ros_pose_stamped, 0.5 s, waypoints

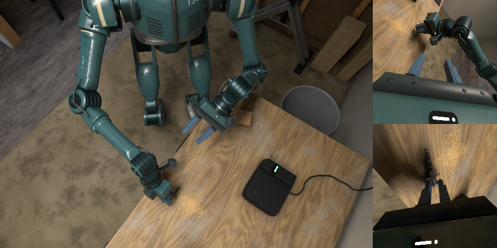R 644 -118 30, 47 22 -86, 57 66 48, 18. L 474 3 196, 38 -72 -58, -53 -68 50, 50. Camera 739 -71 954, -38 7 -92, 17 99 1
right_pose: {position: {x: 0.6437, y: -0.1185, z: 0.0302}, orientation: {x: 0.360, y: 0.893, z: 0.196, w: 0.184}}
right_gripper: {position: 0.0181}
left_pose: {position: {x: 0.4737, y: 0.0027, z: 0.1955}, orientation: {x: 0.868, y: -0.187, z: 0.295, w: 0.352}}
left_gripper: {position: 0.0499}

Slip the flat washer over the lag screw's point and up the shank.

right_pose: {position: {x: 0.6433, y: -0.1194, z: 0.0302}, orientation: {x: 0.361, y: 0.893, z: 0.196, w: 0.184}}
right_gripper: {position: 0.0401}
left_pose: {position: {x: 0.4737, y: 0.0028, z: 0.1954}, orientation: {x: 0.868, y: -0.187, z: 0.295, w: 0.353}}
